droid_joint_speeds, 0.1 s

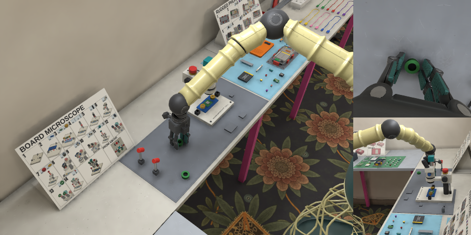R joints 109 25 45 83 -64 -58 84, 855 -156 23, 0 0 -100, -64 -77 0, 45. Torso joints 577. Camera 677 794 1204, 13 -67 -73, -98 -20 0

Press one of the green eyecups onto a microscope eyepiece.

[0.02, -0.02, -0.03, 0.03, -0.04, 0.04, 0.06, 0.76, 0.000]
